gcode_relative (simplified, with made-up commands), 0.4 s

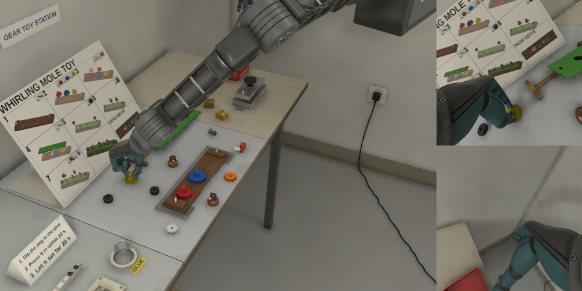R 560 25 200, -1 32 -95, 74 -64 -22, 72, tips 15 -12 123, 16 105 124, 6 44 75, -10 40 66. L 319 797 23, 0 0 -100, -96 -26 0, 2, tips 15 -34 124, 16 -58 125, 7 -44 69, -10 -40 61. Base. Camera -514 1403 862, 52 -61 -59, -75 -66 1

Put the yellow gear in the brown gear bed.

T1 G91 G1 X0.0 Y0.0 Z0.0 A0.0 B0.0 C0.0 S71.9
T2 G91 G1 X-1.3 Y-3.4 Z15.2 A0.0 B0.0 C0.0 S0.0
T2 M100 (middle) 0.1 -0.1 -1.6
T2 M100 (ring) -1.0 -1.0 -0.6
